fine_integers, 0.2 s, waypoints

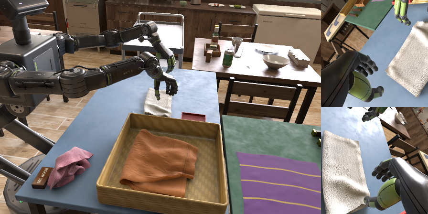R 641 33 97, 8 -1 -100, 57 82 4, 52, tips 15 14 125, 21 80 125, 4 81 126, -12 81 122, -28 83 109. L 613 259 126, 0 1 -100, -92 40 0, 38, tips 15 -20 124, 21 -74 125, 4 -73 125, -12 -74 122, -28 -76 109. Base. Camera 733 -1009 667, -8 85 -52, 99 13 5
64112,3277,9749,9237,29254,242,5204,1488,1352,12468,2106,8033,12537,408,8078,12556,-1237,8084,12180,-2784,8321,10946,61337,25880,12624,-17132,26240,110,3816,1451,-2032,12424,2137,-7351,12540,360,-7346,12530,-1242,-7407,12154,-2774,-7631,10924,0,0,0

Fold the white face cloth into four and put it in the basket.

63219,4663,9930,6874,29752,221,5634,1488,1052,12468,2106,8333,12537,408,8278,12556,-1237,8384,12180,-2784,8521,10946,59890,26771,13483,-16693,26570,232,3961,1451,-1932,12424,2137,-7451,12540,361,-7426,12530,-1242,-7507,12154,-2767,-7576,10922,-3,2,2
